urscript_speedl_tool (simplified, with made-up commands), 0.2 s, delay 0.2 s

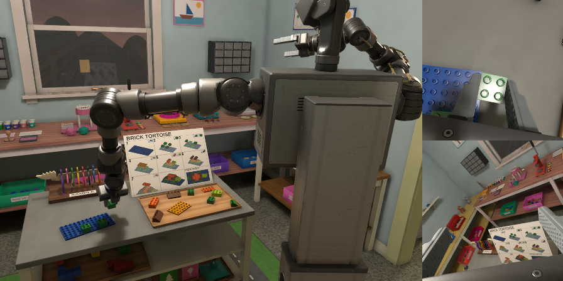R 295 43 1369, -82 16 54, 56 43 71, 110. L -404 672 1178, -29 83 48, 85 0 52, 30. Base. Camera 738, 1 31 95, 100 -2 0

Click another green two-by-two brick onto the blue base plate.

right: speedl(in_tool([0.000, 0.000, 0.000, 0.00, 0.00, 0.00]), a=5)
right: rq_move(0)
left: speedl(in_tool([-0.022, -0.062, 0.056, 0.05, 0.00, -0.06]), a=5)
left: rq_move(255)
set_base([0.000, 0.000, 0.00])
